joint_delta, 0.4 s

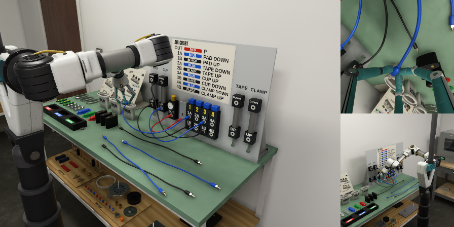R joints 99 15 -111 112 62 -59 -13, 569 157 179, 38 27 -88, -52 85 4, 8, tips 0 -15 198, 5 7 198, -3 6 198. Torso joints 496. Base. Camera -223 -933 668, 67 63 -38, 69 -72 1

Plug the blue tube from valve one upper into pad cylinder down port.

R570447549428602376627499t500517494i484487492m516487492 T498 B500500500
